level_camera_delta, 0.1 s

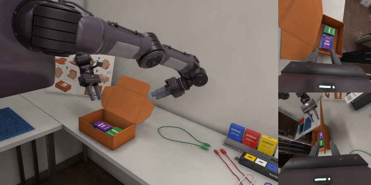R 110 386 956, -81 55 17, 52 56 64, 36. L -178 450 1024, 42 77 -49, -52 -23 -82, 40. Base. Camera 1387, 3 37 93, 100 -8 0

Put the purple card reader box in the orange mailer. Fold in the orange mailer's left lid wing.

R500500500 L482499544488494502500
